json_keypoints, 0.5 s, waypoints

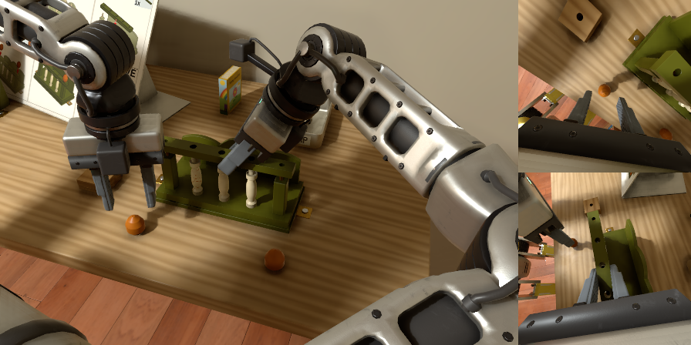R 436 -48 99, -12 56 -82, 98 20 0, 21. L 327 51 63, 0 0 -100, 60 -80 0, 46. Base. Camera 24 -313 471, 68 37 -63, 49 -87 2
{"right": {"points": [449.5, -115.4, 197.9, 415.3, -52.5, 99.5, 455.8, -44.1, 99.4]}, "left": {"points": [327.1, 50.6, 183.3, 346.7, 24.9, 63.2, 307.2, 77.4, 63.5]}, "base": [0.0, 0.0, 0.000]}

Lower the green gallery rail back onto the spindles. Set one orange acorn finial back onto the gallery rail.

{"right": {"points": [449.2, -116.8, 187.4, 425.0, -51.6, 89.1, 445.1, -47.3, 89.1]}, "left": {"points": [327.5, 50.7, 183.5, 347.0, 25.0, 63.3, 307.6, 77.5, 63.6]}}
